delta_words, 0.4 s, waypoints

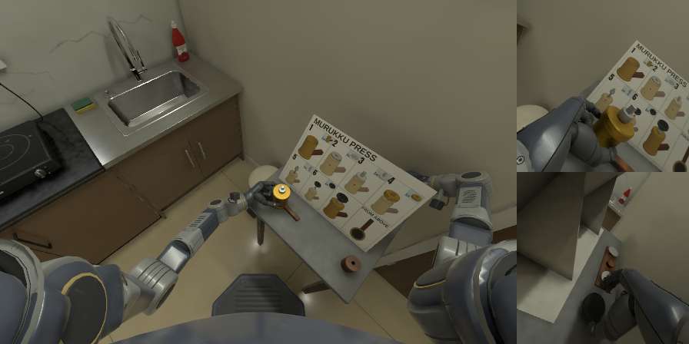R 522 713 358, 0 100 0, -61 0 79, 64, tips 15 7 124, 24 87 125, 6 86 125, -10 41 66, -22 39 59. L 78 716 348, 95 25 -17, -17 0 -99, 34, tips 15 -13 125, 15 -79 125, 6 -45 63, -10 -43 56, -22 -42 51. Base. Head 0 57. Camera 763, 0 84 54, 100 0 0

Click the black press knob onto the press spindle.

R right 1 down 21 open 1t500500500i500500500m500500500r500500500l501500499 L right 0 tipaway 0 close 15t503474496i502524495m500500500r500500500l501501501 B500500500
